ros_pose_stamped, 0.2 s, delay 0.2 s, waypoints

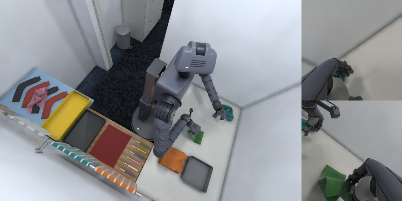R 386 -51 949, 23 2 -97, 97 6 23, 1, tips 13 37 124, 22 52 126, 4 53 128, -13 47 122, -28 49 110. L 555 210 887, 8 1 -100, -99 -15 -8, 60, tips 15 -9 124, 21 -84 125, 4 -84 125, -12 -85 121, -27 -87 109. Base. Camera 48 -497 2085, -10 38 -92, 85 51 12
right_pose: {position: {x: 0.3858, y: -0.0513, z: 0.9487}, orientation: {x: 0.680, y: 0.724, z: 0.086, w: 0.078}}
right_gripper: {position: 0.0006}
right_thumb: {thumb_x: 0.0129, thumb_y: 0.0371, thumb_z: 0.1239}
right_index: {index_x: 0.0218, index_y: 0.0524, index_z: 0.1262}
right_middle: {middle_x: 0.0041, middle_y: 0.0531, middle_z: 0.1283}
right_ring: {ring_x: -0.0131, ring_y: 0.0475, ring_z: 0.1220}
right_little: {little_x: -0.0276, little_y: 0.0491, little_z: 0.1097}
left_pose: {position: {x: 0.5554, y: 0.2097, z: 0.8872}, orientation: {x: -0.756, y: 0.653, z: -0.029, w: 0.030}}
left_gripper: {position: 0.0601}
left_thumb: {thumb_x: 0.0151, thumb_y: -0.0091, thumb_z: 0.1243}
left_index: {index_x: 0.0208, index_y: -0.0841, index_z: 0.1251}
left_middle: {middle_x: 0.0040, middle_y: -0.0843, middle_z: 0.1253}
left_ring: {ring_x: -0.0123, ring_y: -0.0852, ring_z: 0.1215}
left_little: {little_x: -0.0273, little_y: -0.0869, little_z: 0.1092}
base: {forward: 0.0000, left: 0.0000, turn_left: 0.000}

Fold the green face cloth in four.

right_pose: {position: {x: 0.3858, y: -0.0513, z: 0.9987}, orientation: {x: 0.680, y: 0.723, z: 0.090, w: 0.082}}
right_gripper: {position: 0.0000}
right_thumb: {thumb_x: 0.0226, thumb_y: 0.0816, thumb_z: 0.0964}
right_index: {index_x: 0.0180, index_y: 0.0256, index_z: 0.1113}
right_middle: {middle_x: 0.0055, middle_y: 0.0343, middle_z: 0.1175}
right_ring: {ring_x: -0.0129, ring_y: 0.0480, ring_z: 0.1217}
right_little: {little_x: -0.0275, little_y: 0.0495, little_z: 0.1096}
left_pose: {position: {x: 0.5559, y: 0.2097, z: 0.8871}, orientation: {x: -0.753, y: 0.657, z: -0.029, w: 0.031}}
left_gripper: {position: 0.0594}
left_thumb: {thumb_x: 0.0154, thumb_y: -0.0100, thumb_z: 0.1240}
left_index: {index_x: 0.0208, index_y: -0.0840, index_z: 0.1249}
left_middle: {middle_x: 0.0041, middle_y: -0.0837, middle_z: 0.1253}
left_little: {little_x: -0.0271, little_y: -0.0865, little_z: 0.1087}
